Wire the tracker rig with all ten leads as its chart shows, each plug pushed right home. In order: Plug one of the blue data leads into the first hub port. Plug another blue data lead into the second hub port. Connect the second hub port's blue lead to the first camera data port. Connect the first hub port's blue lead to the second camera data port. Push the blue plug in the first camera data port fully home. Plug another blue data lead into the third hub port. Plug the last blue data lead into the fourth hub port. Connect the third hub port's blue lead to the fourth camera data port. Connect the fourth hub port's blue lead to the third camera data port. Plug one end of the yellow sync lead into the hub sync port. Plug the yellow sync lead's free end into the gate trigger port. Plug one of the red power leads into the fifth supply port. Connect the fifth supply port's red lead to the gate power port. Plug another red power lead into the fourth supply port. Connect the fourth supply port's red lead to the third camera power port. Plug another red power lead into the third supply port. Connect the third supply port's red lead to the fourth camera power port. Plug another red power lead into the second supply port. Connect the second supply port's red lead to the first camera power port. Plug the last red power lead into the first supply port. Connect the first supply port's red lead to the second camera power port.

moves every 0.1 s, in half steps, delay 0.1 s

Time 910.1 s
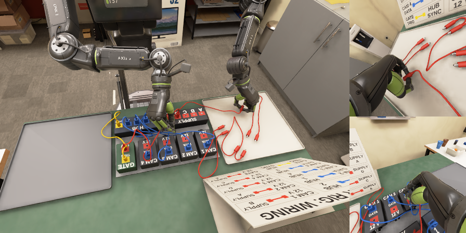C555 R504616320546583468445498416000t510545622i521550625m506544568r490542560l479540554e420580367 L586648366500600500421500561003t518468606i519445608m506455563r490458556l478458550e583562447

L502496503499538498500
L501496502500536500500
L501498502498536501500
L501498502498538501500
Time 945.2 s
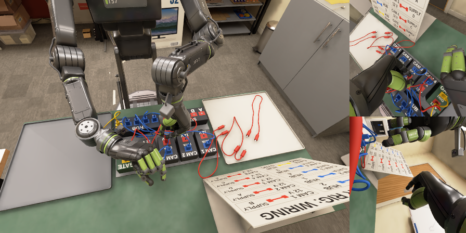C555 R494611279550548428581444519013t515527624i515567625m506543574r490541566l478539559e412591372 L498616314452587487412454513000t515467624i516448626m507456574r490460566l479461560e534578391

L498508501t500495500
L497520502t500495500
L495526503t500495500
L497526502t500494500
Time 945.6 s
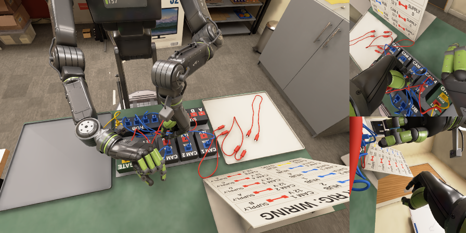C555 R494611279550548428581444519013t515527624i515567625m506543574r490541566l478539559e412591372 L498620314452587487412454513000t515462625i517449625m507456574r490460566l479461560e533579391

L498518504t501494498i501505499m500500499r500500499
L499506503t501487495i502513495m500500497r500500497l500500497
Lt501496498i501506498l501500497
L499498503m500500497r500500497
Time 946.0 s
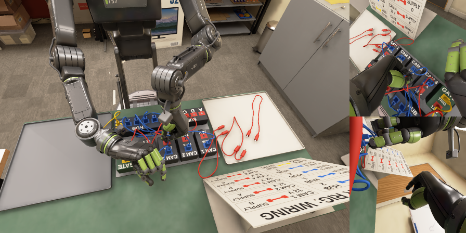C555 R494611279550548428581444519013t515527624i515567625m506543574r490541566l478539559e412591372 L497622314452587487412454513000t515460624i517450625m507456572r490460564l479461558e532581392

Lt501495499m500500497r500500497l501500498
L499504503m500500497
L499512503t501495499r500499498l500499498
L499526503t501496498
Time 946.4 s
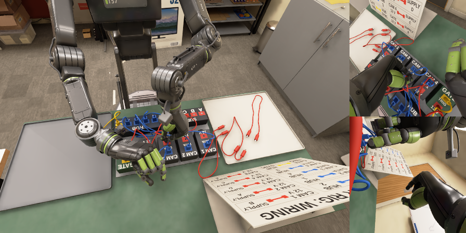C555 R494611279550548428581444519013t515527624i515567625m506543574r490541566l478539559e412591372 L497623314452587487412454513000t515460625i517449625m507456569r490460561l479461556e532581392

L499538503i501504499
L499544503
L499542503
L498532501
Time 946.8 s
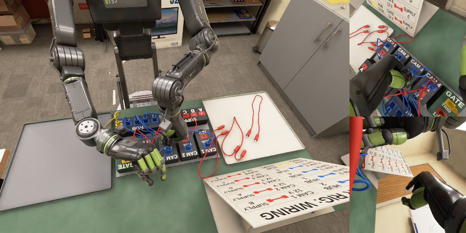C555 R494611279550548428581444519013t515527624i515567625m506543574r490541566l478539559e412591372 L497633314452587487412454513000t515460624i517449626m507456569r490459561l479460555e531585394

L498524501t501495498i501505498
L499516503t502484494i503516493
L501510502t503474489i505525487m500500498r500499499l500500499
Lt504471487i506526486m500500497r500499497l500499498
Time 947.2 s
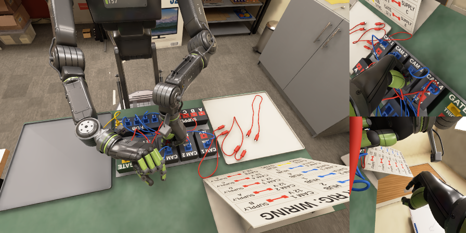C555 R494611279550548428581444519013t515527624i515567625m506543574r490541566l478539559e412591372 L497637314452587487412454513000t515461624i517452625m507456568r490459561l479460555e530586394

Lm500500497
Lt505471487m500500497r500499497l500499498
hold
Lm500499498r499499498l500500498
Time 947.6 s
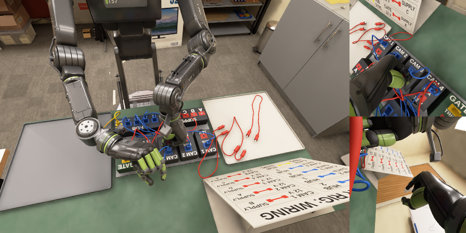C555 R494611279550548428581444519013t515527624i515567625m506543574r490541566l478539559e413591372 L498637314453587487412454513000t512460624i517453624m507456565r490458557l478458552e530586394

Ll500500499
L498502501m500499499
L500500500
L503500498
L509498499
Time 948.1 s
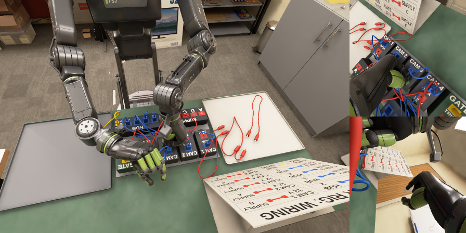C555 R494611279550548428581444519013t515527624i515567625m506543574r490541566l478539559e413591372 L498637313453587487412454513000t512459624i517453624m507455563r489457556l478458551e530586394

L514498503i505524487
L518498506
L520498506
L520498506t507471487i505525486e514494500
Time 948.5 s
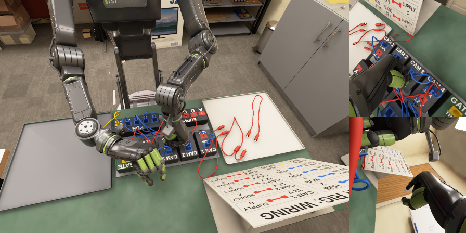C555 R493611279550548428580444519013t515527624i515567625m506543574r490541566l478539559e412591372 L500637313452587487412454514000t511459624i517453624m507455563r489457556l478458551e531586394

L518498506
L515498505i505526486
L510498505i505526485
Lt507470487
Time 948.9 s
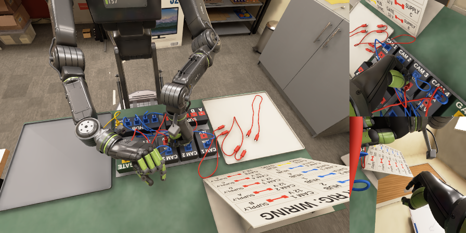C555 R493611279550548428581444519013t515527624i515567625m506543574r490541566l478539559e412591372 L503637314452587487412454513000t511459624i518453624m507455563r489457556l478458551e534586395

Lt507469486
hold
Li505526485
hold
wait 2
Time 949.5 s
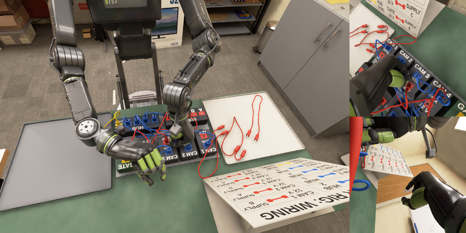C555 R493611279550548428581444519013t515527624i515567625m506543574r490541566l478539559e412591372 L504637314453587487412454513000t510457624i518453624m507455563r489457556l478458551e535586396

hold
Lt509481491i503515491
Li503514491
hold
Li503515490
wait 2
L499492503
L499486503
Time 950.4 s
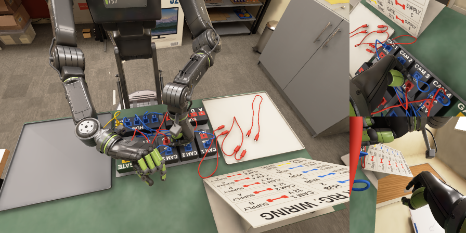C555 R494611279550548428581444519013t515527624i515567625m506543574r490541566l478539559e412591372 L504637314453587487412454513000t509448620i519464619m507454563r489457556l478458551e535586396

L501478502
L501470502
L499456503
L499442503
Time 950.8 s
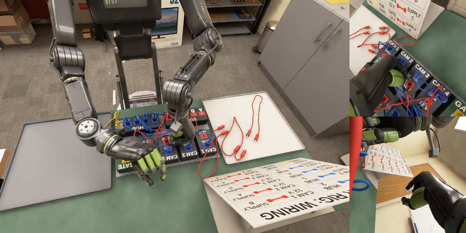C555 R494611279550548428581444519013t515527624i515567625m506543574r490541566l478539559e412591372 L504632315453587487412454513000t509448620i519464619m507454563r489457556l478458551e536584395

L498428501
L498428501
L499442503
L499464503
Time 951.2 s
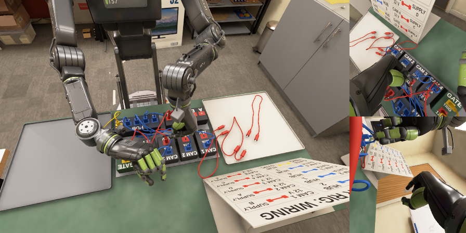C555 R494611279550548428581444519013t515527624i515567625m506543574r490541566l478539559e412591372 L504619314452587487412454513000t509448620i519464619m507454563r489457556l478458551e537580393

L499482503t506509504i497485506m500502504r500501503l501501503
Lt506510504i498484507m500502507r500502506l501502505
Lm500502508r500502507l501502506
L498498501t506503502i500493503m500500505r500501503l501501503
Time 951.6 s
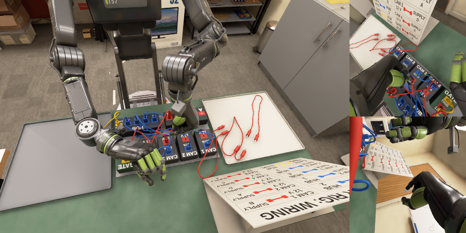C555 R494611279550548428581444519013t515527624i515567625m506543574r490541566l478539559e412591372 L504615315453587487412454513000t508451621i519460622m507456566r490458559l478460554e537578393

Lt504506502i500490503r500500502l500500502
Lt503511504i500485505m500500501
Lt500525505i499467506m500500502
Lt503539505i499455505m500500503r500500501
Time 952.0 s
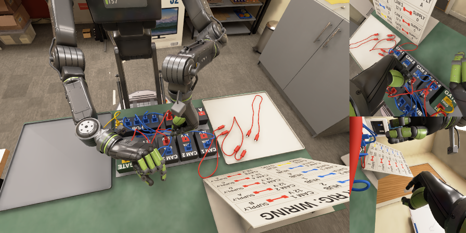C555 R494611279550548428581444519013t515527624i515567625m506543574r490541566l478539559e412591372 L504615315452587487412454513000t508453622i519455624m507456571r490459563l478460557e537578392

Lt504540501i498453498r500500502l501500501
Lt505537497m500500502
Lt504526495i499480495l500500502
Li499488497r500501501
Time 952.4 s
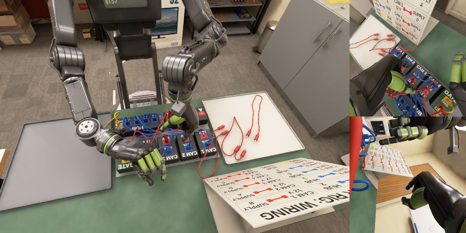C555 R494611279550548428581444519013t515527624i515567625m506543574r490541566l478539559e412591372 L504615315452587487412454513052t512498626i517405627m507456574r490459565l479460558e537578392

Lt501506498
hold
L499498506499500498500t501484501i499514501
L498498508494500494500t501482499i499518498
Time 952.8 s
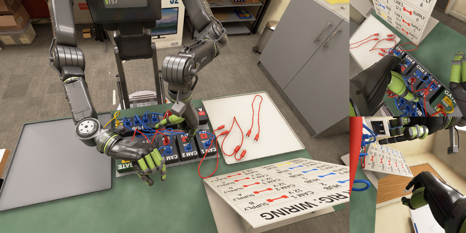C555 R494611279550548428581444519013t515527624i515567625m506543574r490541566l478539559e412591372 L504615315453587487412454513072t514512623i516395624m507456574r490460566l478460560e537578393

L496500512486498490500t500483496i499516495e514508510
L492502517479498485500t500488489i501514483
L489504521475498483500t501489485i501511485
L489504523472498482500t501489488i501510490
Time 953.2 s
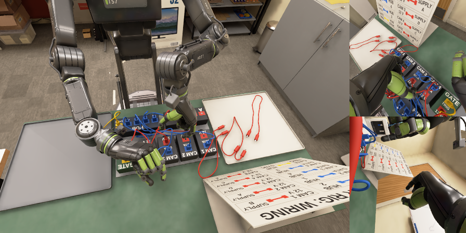C555 R494611279550548428581444519013t515527624i515567625m506543574r490541566l478539559e412591372 L503615316459589478409462517040t515492619i515416618m507456574r490460566l478460560e540580395

L489506523472496482500t501487493i501510498
L490506522472494482500i501511500
L488506522472494482500t501491499i500505500
L489506523473494484500t500498499i500501499
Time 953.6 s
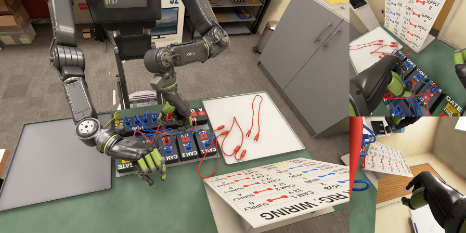C555 R494611279550548428581444519013t515527624i515567625m506543574r490541566l478539559e412591372 L502617320473587459404479520019t517477607i517431608m507456574r490460566l478460560e542586399

L489506523472492485500i501504498m500500499r500500499l501500499e499514510
L490506522473490486500t500503500i500502500m499500500r501500500l501500500
L492504517477492489500t501498500
L491502512483494492500t500496499i500503499
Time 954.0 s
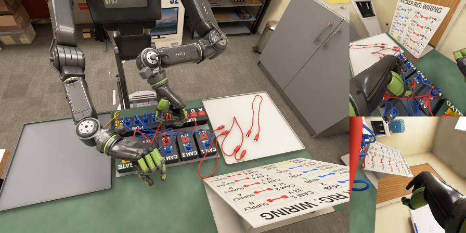C555 R494611279550548428581444519013t515527624i515567625m506543574r490541566l478539559e412591372 L500618324486579440402495517015t517475606i518435607m506456574r490460565l479460559e542589402

L495500508491496496500t501489497i502509496m500500497r500500498l500500497
Lt500498499i500503499m501500500r499500500l500501500
L499500503t500501501i499497502
Lm500500502l500500502
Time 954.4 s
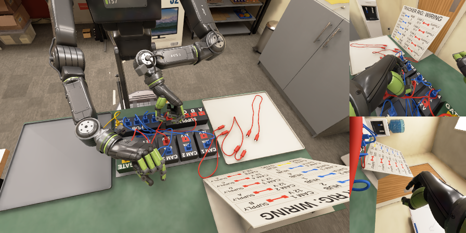C555 R493611279550548428581444519013t515527624i515567625m506543574r490541566l478539559e412591372 L499618325490574433401499514005t518468604i519440605m506457572r490460565l479461558e541591403

L499498503
Li500499500
L499498503499500498500
L498506501
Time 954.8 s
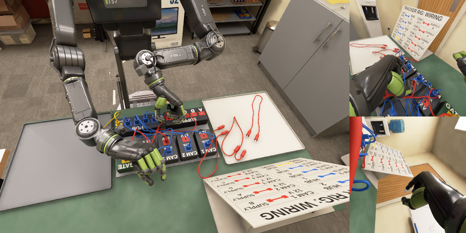C555 R494611279550548428581444519013t515527624i515567625m506543574r490541566l478539559e412591372 L499619326490574433401499514011t517471606i517434608m506457574r490460566l479461560e541591403

L499518498
L499532498
L498544497
L497548495
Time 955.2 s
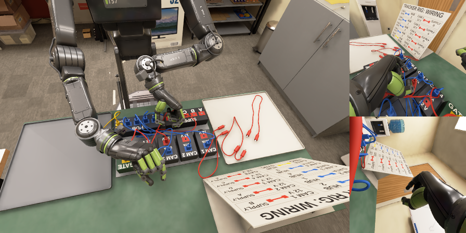C555 R494611279550548428581444519013t515527624i515567625m506543574r490541566l478539559e412591372 L499624325491574433401500514011t517472606i518434608m506457574r490460566l479461560e540593404

L499546494e490510504
L499538491
L499526487
L496516486
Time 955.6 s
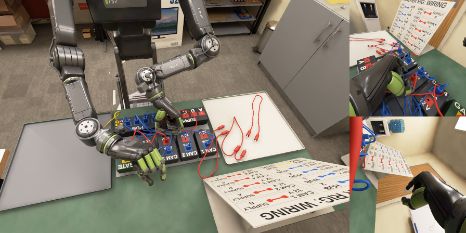C555 R493611279550548428581444519013t515527624i515567625m506543574r490541566l478539559e412591372 L499634322491574433401500514011t517472606i518434608m506457574r490460566l479461560e538596405

L497510483
L498510482
L497508483
L497506488
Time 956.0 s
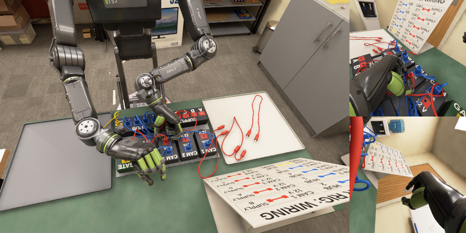C555 R493611279550548428581444519013t515527624i515567625m506543574r490541566l478539559e412591372 L498636319491574434401500514011t517471606i518435608m506457574r490460566l479461560e535596404

L499502491
hold
L499500498
hold
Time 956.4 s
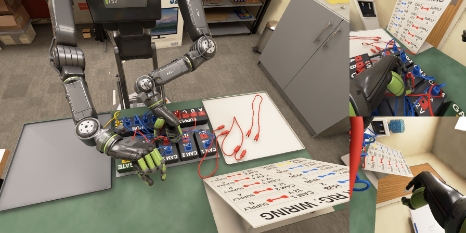C555 R493611279550548428581444519013t515527624i515567625m506543574r490541566l478539559e413591372 L498637317491574434401500514011t517471606i518435608m506457574r490460566l478461560e534596403

L498498501
hold
L497498499t501501500
L496498498
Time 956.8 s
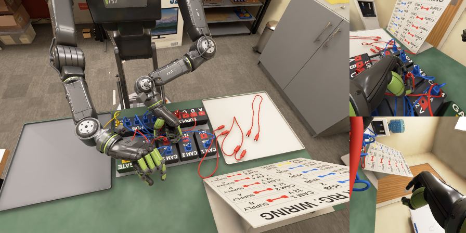C555 R494611279550548428581444519013t515527624i515567625m506543574r490541566l478539559e413591372 L498637317491574434401500514011t517471606i518435608m506457574r490460566l479461560e533596403

L496498498
hold
hold
Lt499499500
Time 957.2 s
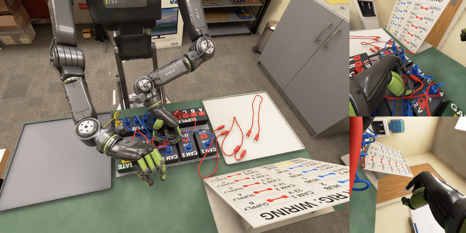C555 R493611279550548428581444519013t515527624i515567625m506543574r490541566l478539559e412591372 L497637316491574433401500514012t518472606i518434608m506457574r490460566l479461560e533596403

hold
hold
L501498502
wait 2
Lt500498500i500502500
Lt500495500i500505500
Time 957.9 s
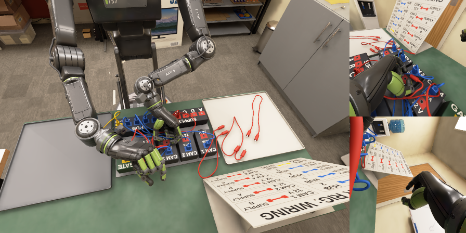C555 R493611279550548428581444519013t515527624i515567625m506543574r490541566l478539559e412591372 L498637316491574433401500514011t517472606i518435608m506457574r490460566l479461560e533596403

hold
Li501505500
Li501505500
Lt500499500i500505500
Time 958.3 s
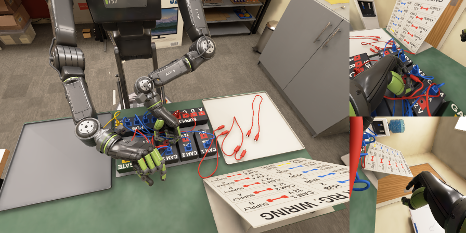C555 R493611279550548428581444519013t515527624i515567625m506543574r490541566l478539559e412591372 L498637316491574433401500514003t517467606i518441608m506457574r490460566l479461560e533596403

Lt500503500i500505500
Li500505500
Li501505499
Li501505499
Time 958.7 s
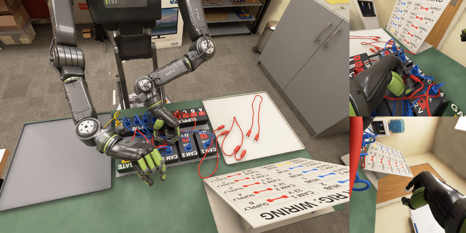C555 R493611279550548428581444519013t515527624i515567625m506543574r490541566l478539559e412591372 L498637316491574433401500514003t517469606i519446608m506457574r490460566l479461560e533596403

Li501505499
Li500504499
Lt501498500i500501500
Lt501492498i501505497m500500499r500500499l500500498
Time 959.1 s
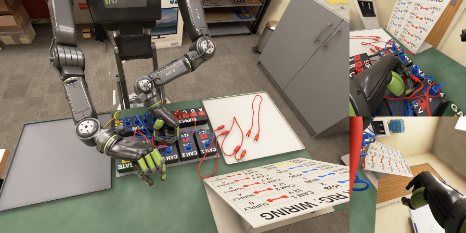C555 R494611279550548428581444519013t515527624i515567625m506543574r490541566l478539559e412591372 L498637316491574433401500514001t517469606i519451607m506457574r490460566l479461560e533596403

Lt500495500i500502499m500500501r501500500l501500500
Lt500496501
Lt500496501m500500501r500500501l500500501
Lt500495500
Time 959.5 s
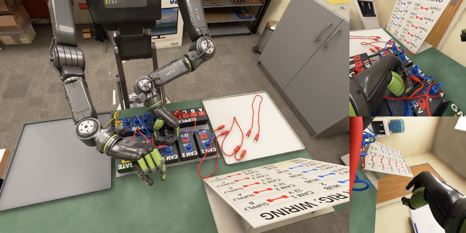C555 R494611279550548428581444519013t515527624i515567625m506543574r490541566l478539559e412591372 L498637316491574433401500514000t518464607i520452607m506457574r491460566l479461560e533596403

Lt500494500
Lt500494499
Lt500494499
Lt500493499
hold
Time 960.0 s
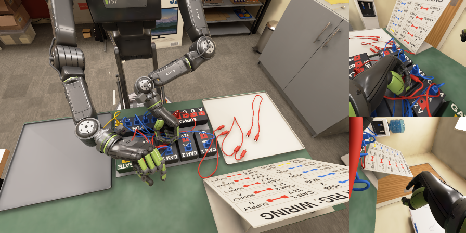C555 R493611279550548428581444519013t515527624i515567625m506543574r490541566l478539559e412591372 L498637316491574433401500514000t517460608i519449609m506457574r490460566l478461560e533596403

Lt501493498
Lt502492494i502507495m500500499r500500499l501500499
Lt503485489i503513490m500500497r500500497l501500497
Lt504479484i504519485
Lm500500497r500500497l501500497
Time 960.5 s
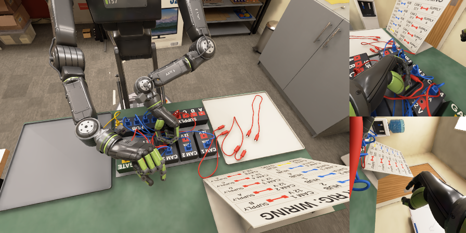C555 R493611279550548428581444519013t515527624i515567625m506543574r490541566l478539559e412591372 L498637316491574433401500514000t517457607i522449608m506457573r490460565l479461559e533596403

Lt505481486m500500497r500500497l501500497
Lm500500497r500500497
Lm500500497r500500497l500500498
Lm500500497r500500497l500500498
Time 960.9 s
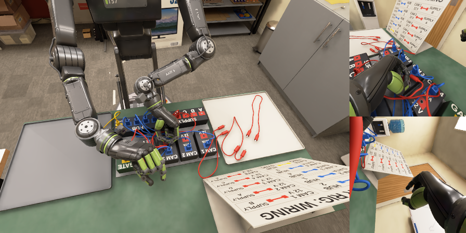C555 R494611279550548428581444519013t515527624i515567625m506543574r490541566l478539559e412591372 L498637316491574433401500514000t515457607i519449608m506457569r490460561l479461555e533596403

Lm500500497l500500498
Lm500500497r500499498l500499498
Lm500500497
Lr500499499l500499499
Lm500499498r500499499l500499499
hold
Lm500499499r499499499l500499499
Lr499499499
hold
Lr500498499
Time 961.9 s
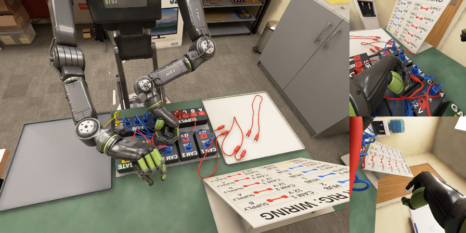C555 R494611279550548428581444519013t515527624i515567625m506543574r490541566l478539559e412591372 L498637316491574433401500514000t515457607i519449608m506455563r490458557l478458551e533596403

hold
hold
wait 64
R494490501 L500494504
R489480502 L500488504
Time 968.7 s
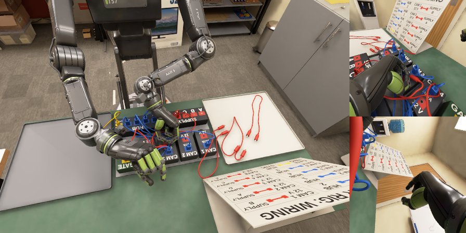C555 R493611279550548428580444519013t515527624i515567625m506543574r490541566l478539559e412591371 L498637316491574433401500514000t515457607i519449608m506455563r490457556l478458551e533596403

R481468500 L500480504
R470460497 L499472503
R456454494 L499462503e507484489
R441456492 L498454501e508478486
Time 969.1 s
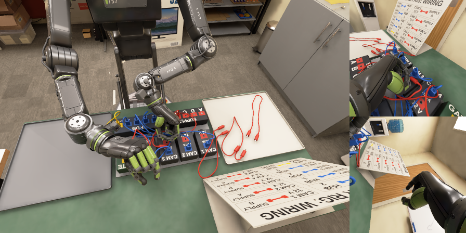C555 R487603277550548428581444519013t515527624i515567625m506543574r490541566l478539559e404591370 L498632317491574433401500514000t515457607i519449608m506455563r490457556l478458551e535594402

R425458490 L500448500
R413460485 L499446498
R411462485499500498500e444484493 L500458500t504492495i502507495m500499499r500500499
R417464488 L500472500t503495496i501505496m500499497r500499498l500499498
